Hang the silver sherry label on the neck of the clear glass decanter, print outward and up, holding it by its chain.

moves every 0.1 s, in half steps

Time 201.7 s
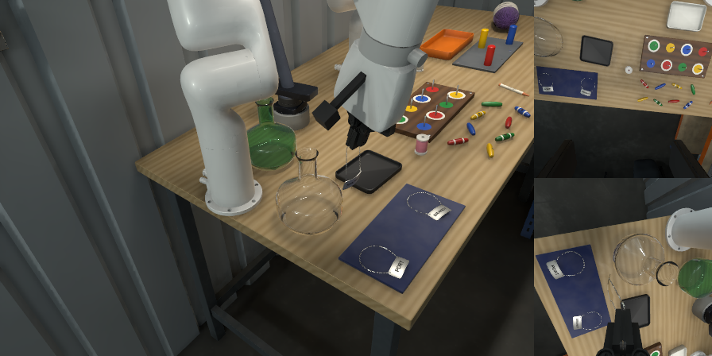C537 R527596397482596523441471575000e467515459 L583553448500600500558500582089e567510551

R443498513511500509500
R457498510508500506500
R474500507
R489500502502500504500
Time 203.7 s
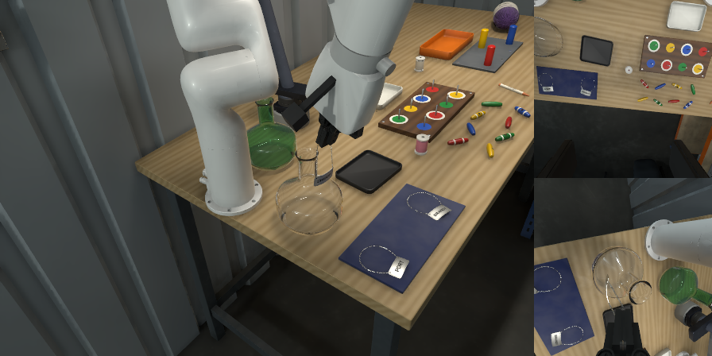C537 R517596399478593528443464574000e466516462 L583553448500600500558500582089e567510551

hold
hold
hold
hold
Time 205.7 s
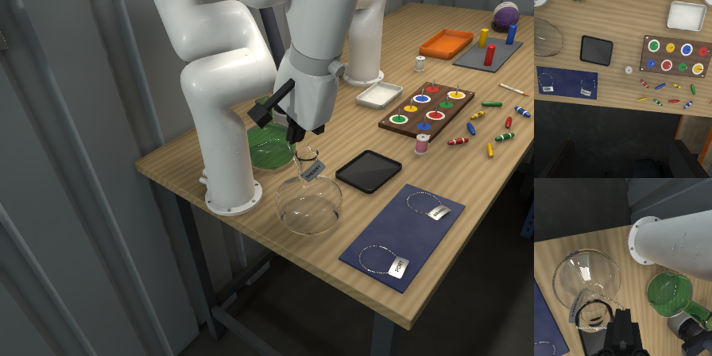C537 R505604415480595526442468575000e453531481 L583553448500600500558500582089e567510551

R515512520498500499500
R507516514
R497518508
R489520502
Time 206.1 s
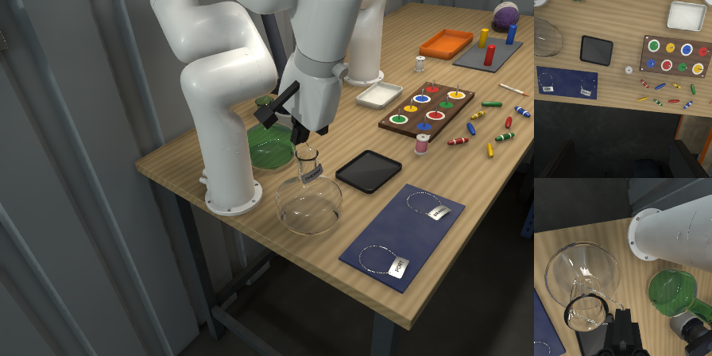C537 R506607418480595525442468575000e451533482 L583553448500600500558500582089e567510551

R485518497499500497500
R482518498
R486516500
R492510502
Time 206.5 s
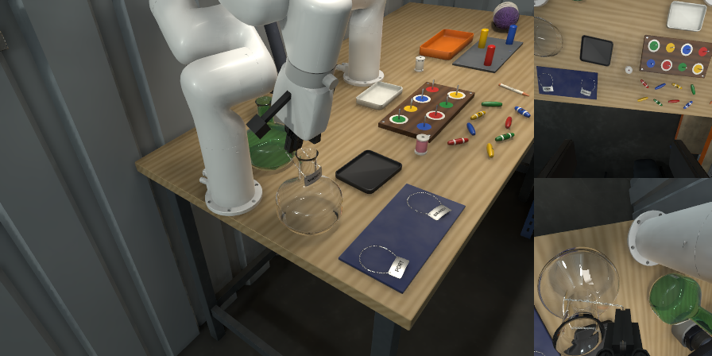C537 R504610418481595525442469575000e449535484 L583553448500600500558500582089e567510551

hold
hold
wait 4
R500500500500500500510
R500500500500500500508
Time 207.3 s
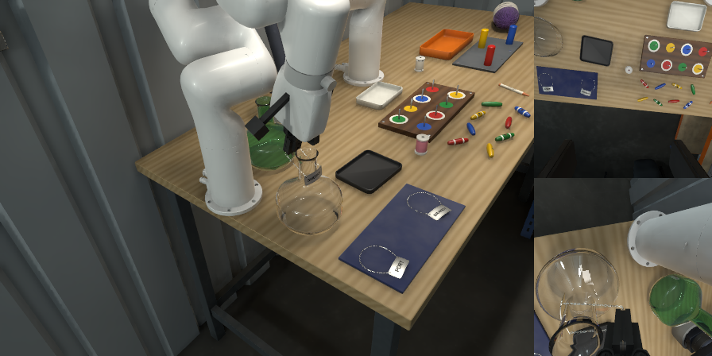C537 R503611418481595525442469575000e449536484 L583553448500600500558500582089e567510551

hold
hold
R499496502
R497484501
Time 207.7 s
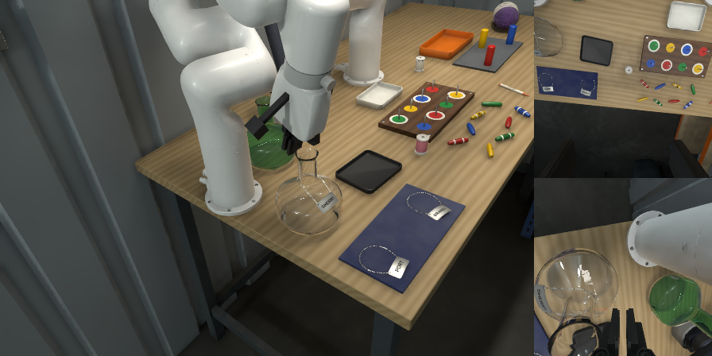C537 R503611418481595525442469575007e449536484 L583553448500600500558500582089e567510551

R500470500500500500511
R505458496
R511446491499500502540
R518434483499500502540
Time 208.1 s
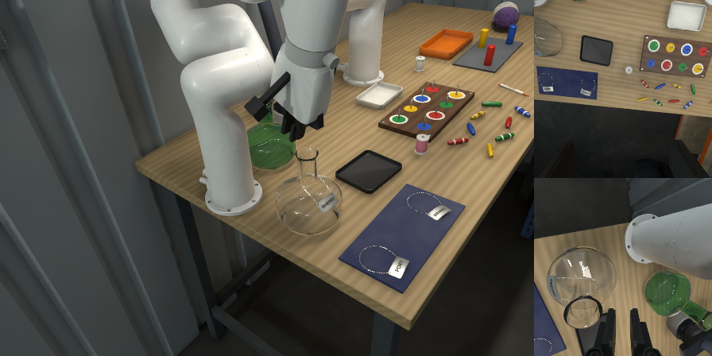C537 R504601417481595524442470575019e449535484 L583553448500600500558500582089e567510551

R526428476502500501540
R535430470502500501540
R537438470502500501540
R534456475500500500540
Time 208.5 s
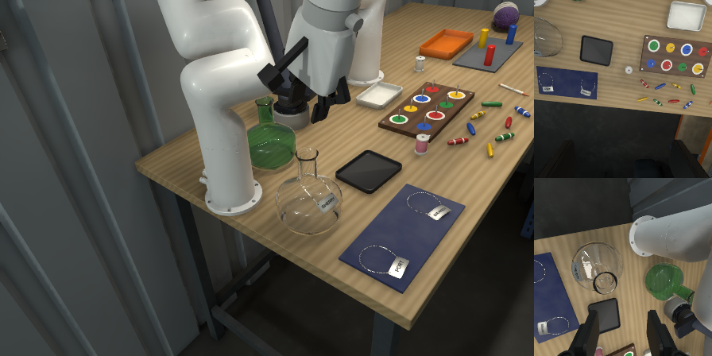C537 R510588411481595524442469575050e456527477 L583553448500600500558500582089e567510551

R524472482500500500539
hold
hold
R500500500
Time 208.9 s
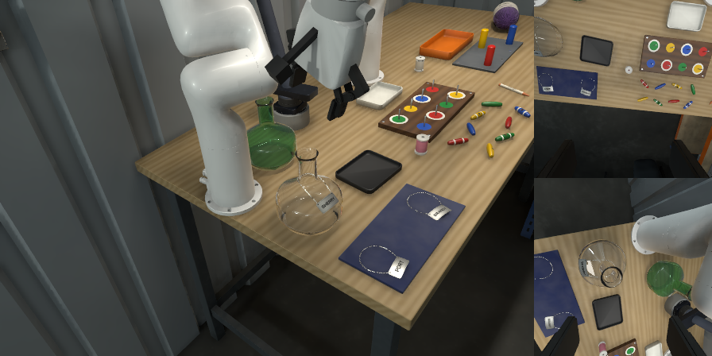C537 R514584409481595525442469575088e458524474 L583553448500600500558500582089e567510551

hold
hold
hold
hold
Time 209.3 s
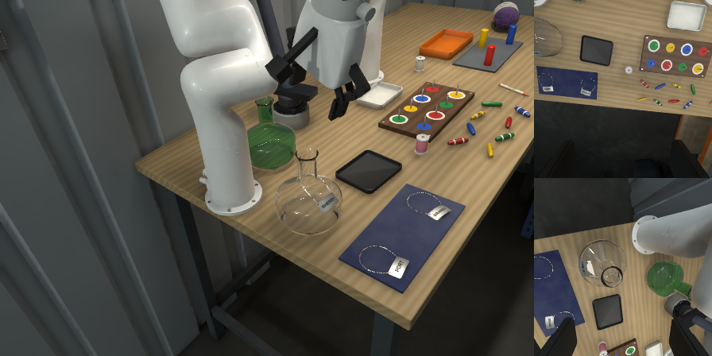C537 R514584409481595524442469575088e458524474 L583553448500600500558500582089e567510551

hold
hold
hold
hold
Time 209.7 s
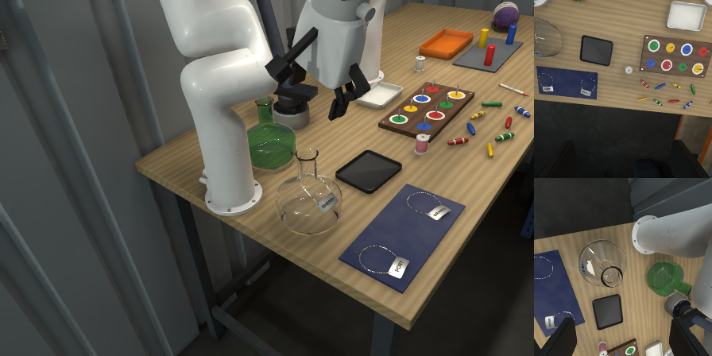C537 R514584409481595524442469575089e458524474 L583553448500600500558500582089e567510551

done
